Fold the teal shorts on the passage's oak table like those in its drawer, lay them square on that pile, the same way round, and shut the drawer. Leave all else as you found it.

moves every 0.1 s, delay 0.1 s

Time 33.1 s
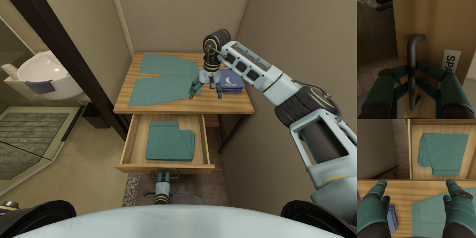C555 R527602353500600500400500500112t519434631i519566631m481566631r481434631e576561295 L478681285501550587500413550000t519506625i519496626m481495627r481505626e416612218 E500555

L501498521t500494498i500516491m500517491r500485493
L500498522t500496500i500512494m500513494r500489496
L501498523t500499501i500508497m500508497r500494498
L501498524t500502502i500504499m500505499r500497500
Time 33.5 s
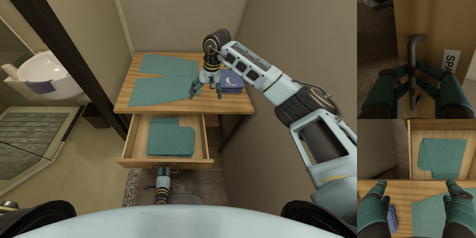C555 R527602353500600500400500500112t519434631i519566631m481566631r481434631e576561295 L479681292501550587500413550000t519506627i519495628m481494628r481505627e417613221 E500555

L501499525t500503502i500503500m500503500r500500501
L501499526t500504502i500501500m500501500r500501501
L500499527t500504503i500500501r500502502
L500499527t500504502m500500501r500503501
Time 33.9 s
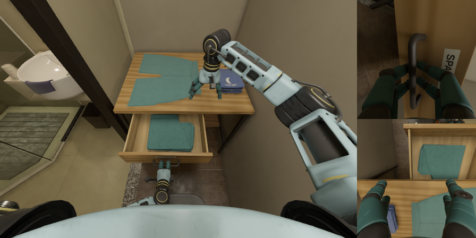C555 R527602353500600500400500500112t519434631i519566631m481566631r481434631e576561295 L479681300501550587500413550000t519508628i519494629m481493629r481507629e419614224 E500555

L500499527t500504502i500499501r500503501
L500499527t500505502i500494501m500495501r500505501
L500499528t500505502
L500499528m500495500r500505502
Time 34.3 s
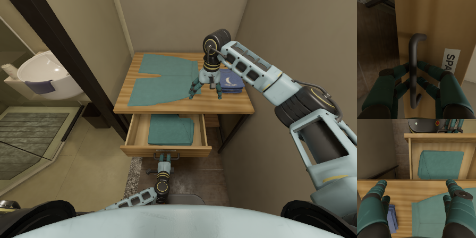C555 R527602352500600500400500500112t519434631i519566631m481566631r481434631e576561295 L479681309501550587500413550003t519509629i519490630m481490630r481509629e421615228 E500555

L500499529i500497500
L500499529
L501499529t500504501r500504501
L501499529
